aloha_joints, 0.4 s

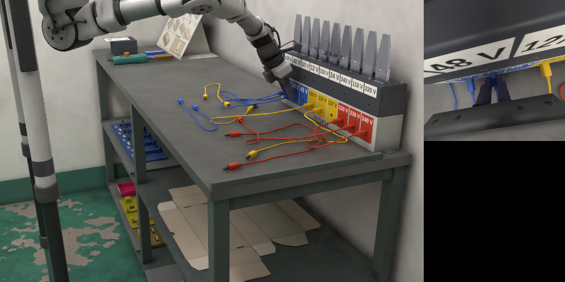R joints 45 107 -116 93 80 -46 61, 892 -47 49, 48 -4 -87, -8 -100 0, 13. Torso joints 620. Base. Camera 21 -1338 489, 39 85 -36, 91 -42 -1
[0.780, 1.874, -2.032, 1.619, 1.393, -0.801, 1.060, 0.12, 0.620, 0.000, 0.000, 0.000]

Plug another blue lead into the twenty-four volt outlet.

[0.779, 1.872, -2.033, 1.618, 1.391, -0.800, 1.061, 0.22, 0.620, 0.000, 0.000, 0.000]
